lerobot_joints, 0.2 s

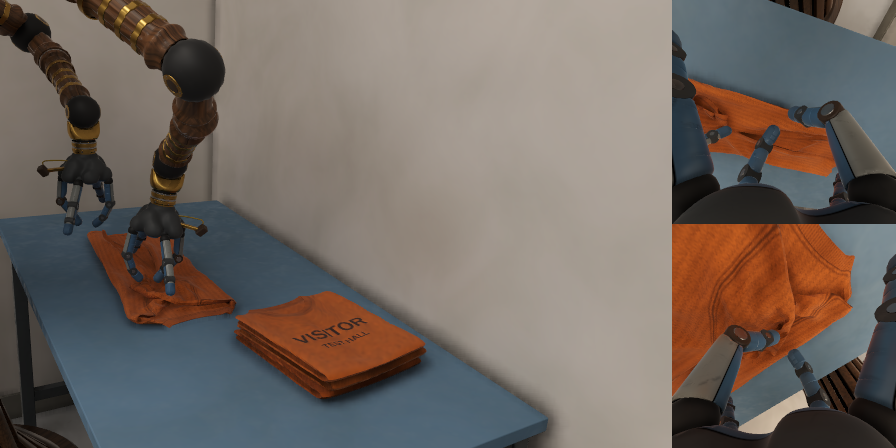R joints 94 67 -146 117 49 -62 -104, 269 -373 870, -16 10 -98, -83 52 19, 25, tips 0 -22 179, 146 0 157, 0 22 179, -146 0 158. L joints 4 66 -123 109 55 -70 57, 331 -115 944, 0 0 -100, -48 88 0, 24, tips 0 22 178, 146 0 157, 0 -22 179, -146 0 157. Torso joints 614. Base. Camera -888 -1378 1489, 87 39 -30, 43 -90 7
{"right_j1.pos": 94.1, "right_j2.pos": 67.4, "right_j3.pos": -145.6, "right_j4.pos": 116.6, "right_j5.pos": 49.3, "right_j6.pos": -61.5, "right_j7.pos": -104.1, "right_grip.pos": 13, "right_thumb_x.pos": 0.0, "right_thumb_y.pos": -22.1, "right_thumb_z.pos": 178.9, "right_index_x.pos": 146.0, "right_index_y.pos": 0.0, "right_index_z.pos": 157.3, "right_middle_x.pos": -0.2, "right_middle_y.pos": 22.0, "right_middle_z.pos": 178.8, "right_ring_x.pos": -145.8, "right_ring_y.pos": 0.0, "right_ring_z.pos": 157.5, "left_j1.pos": 4.3, "left_j2.pos": 66.4, "left_j3.pos": -123.5, "left_j4.pos": 109.5, "left_j5.pos": 54.5, "left_j6.pos": -69.8, "left_j7.pos": 57.3, "left_grip.pos": 13, "left_thumb_x.pos": 0.0, "left_thumb_y.pos": 21.7, "left_thumb_z.pos": 178.4, "left_index_x.pos": 146.1, "left_index_y.pos": 0.0, "left_index_z.pos": 157.3, "left_middle_x.pos": 0.0, "left_middle_y.pos": -22.4, "left_middle_z.pos": 179.3, "left_ring_x.pos": -146.5, "left_ring_y.pos": 0.0, "left_ring_z.pos": 156.9, "t1.pos": 614.0, "forward.pos": 0.0, "left.pos": 0.0, "turn_left.pos": 0.0}

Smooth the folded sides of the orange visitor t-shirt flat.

{"right_j1.pos": 93.3, "right_j2.pos": 68.2, "right_j3.pos": -144.3, "right_j4.pos": 117.2, "right_j5.pos": 50.8, "right_j6.pos": -62.1, "right_j7.pos": -104.1, "right_grip.pos": 12, "right_thumb_x.pos": 0.0, "right_thumb_y.pos": -21.8, "right_thumb_z.pos": 178.3, "right_index_x.pos": 146.1, "right_index_y.pos": 0.0, "right_index_z.pos": 157.2, "right_middle_x.pos": -0.2, "right_middle_y.pos": 21.4, "right_middle_z.pos": 178.9, "right_ring_x.pos": -146.4, "right_ring_y.pos": 0.0, "right_ring_z.pos": 157.9, "left_j1.pos": 3.8, "left_j2.pos": 65.2, "left_j3.pos": -122.7, "left_j4.pos": 109.0, "left_j5.pos": 53.6, "left_j6.pos": -70.7, "left_j7.pos": 60.4, "left_grip.pos": 13, "left_thumb_x.pos": 0.0, "left_thumb_y.pos": 21.8, "left_thumb_z.pos": 178.4, "left_index_x.pos": 146.4, "left_index_y.pos": 0.0, "left_index_z.pos": 157.1, "left_middle_x.pos": -0.1, "left_middle_y.pos": -22.5, "left_middle_z.pos": 179.3, "left_ring_x.pos": -145.9, "left_ring_y.pos": 0.0, "left_ring_z.pos": 156.6, "t1.pos": 613.9, "forward.pos": 0.0, "left.pos": -0.2, "turn_left.pos": 0.0}
